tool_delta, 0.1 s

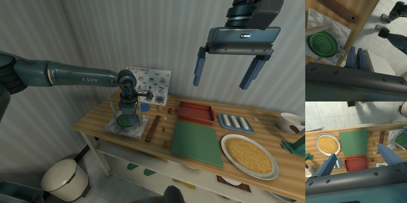R 182 113 255, 0 100 0, -99 0 17, 110. L -93 350 345, 0 100 1, -1 1 -100, 8. Base. Head 10 34. Camera 1394, 0 56 83, 100 0 0

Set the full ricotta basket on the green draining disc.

R500500500 L500500500500500500501 B499465520
